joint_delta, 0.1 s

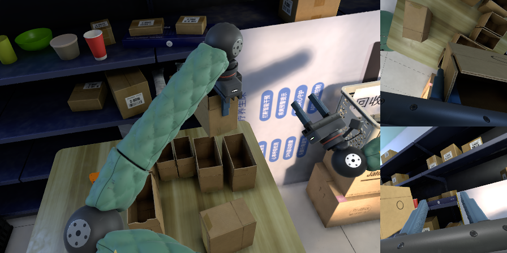R joints 97 10 -106 114 -32 -77 119, 699 291 443, 73 54 42, 61 -79 -5, 61. L joints 91 77 -63 112 101 -116 -22, 612 526 473, 0 0 -100, 86 51 0, 2. Torso joints 646. Camera 25 492 979, 70 17 -69, 15 -99 -9

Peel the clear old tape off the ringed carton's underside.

R498499496496481501505500 L579477432488514501540498
